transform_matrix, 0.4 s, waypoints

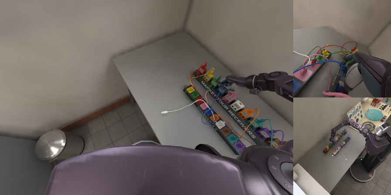R 439 -402 896, -9 27 -96, 88 48 5, 0, tips 15 33 89, 19 41 90, 6 38 53, -8 36 47, -18 36 43. Base. Head 0 63. Camera 114 -4 1434, 45 0 -89, 0 -100 0
matrix: -0.471 0.877 -0.092 0.439 0.836 0.477 0.273 -0.402 0.283 0.052 -0.958 0.896; gripper: 0.000; thumb: 0.015 0.033 0.089; index: 0.019 0.041 0.090; middle: 0.006 0.038 0.053; ring: -0.008 0.036 0.047; little: -0.018 0.036 0.043
base: 0.000 0.000 0.000
head: -0.001 1.099

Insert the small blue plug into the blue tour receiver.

matrix: -0.492 0.870 0.041 0.448 0.870 0.491 0.034 -0.418 0.010 0.053 -0.999 0.899; gripper: 0.001; thumb: 0.016 0.041 0.086; index: 0.018 0.035 0.087; little: -0.018 0.036 0.042
head: 0.002 1.098
